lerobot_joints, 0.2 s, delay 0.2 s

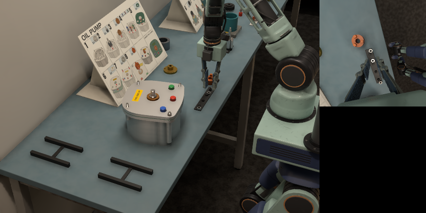R joints 5 39 -35 119 39 34 25, 374 -242 51, 0 -1 -100, -100 5 0, 24. Torso joints 387. Base. Camera -125 1283 1101, 34 -73 -59, -91 -42 -1
{"j1.pos": 5.2, "j2.pos": 38.8, "j3.pos": -35.3, "j4.pos": 119.0, "j5.pos": 38.9, "j6.pos": 33.7, "j7.pos": 24.8, "grip.pos": 17, "t1.pos": 386.9, "forward.pos": 0.0, "left.pos": 0.0, "turn_left.pos": 0.0}

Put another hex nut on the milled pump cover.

{"j1.pos": 7.5, "j2.pos": 40.4, "j3.pos": -32.8, "j4.pos": 118.6, "j5.pos": 40.7, "j6.pos": 32.4, "j7.pos": 22.5, "grip.pos": 17, "t1.pos": 386.9, "forward.pos": 0.0, "left.pos": -0.2, "turn_left.pos": 0.0}
